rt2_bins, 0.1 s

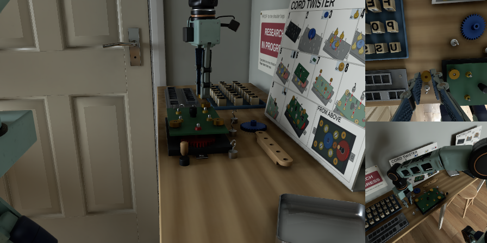R 521 257 75, -1 0 -100, 20 -98 0, 22. Base. Camera 401 -610 261, 7 95 -30, 100 -8 -2

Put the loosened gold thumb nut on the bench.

0 128 128 117 127 128 118 230 128 128 128
